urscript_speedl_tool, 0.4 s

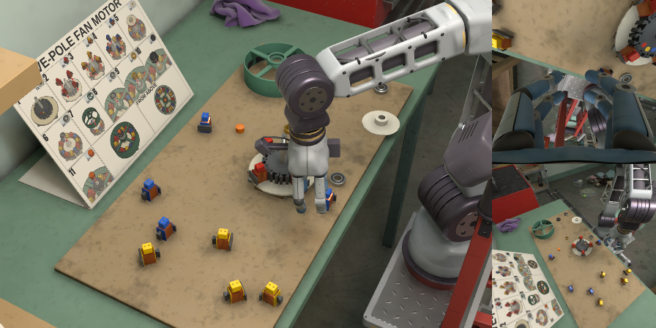R 108 876 821, 10 99 0, 11 -1 99, 33, tips 18 -24 147, 18 25 147, -18 24 146, -18 -24 146. Base. Camera 1005, -1 70 72, 100 1 0

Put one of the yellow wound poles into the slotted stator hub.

speedl(in_tool([0.071, -0.277, 0.004, 0.21, -0.53, 0.84]), a=5)
rq_move(187)
set_thumb([0.000, 0.000, 0.000])
set_index([0.000, 0.000, 0.000])
set_middle([0.000, 0.000, 0.000])
set_ring([0.000, 0.000, 0.000])
set_base([0.000, 0.000, 0.000])
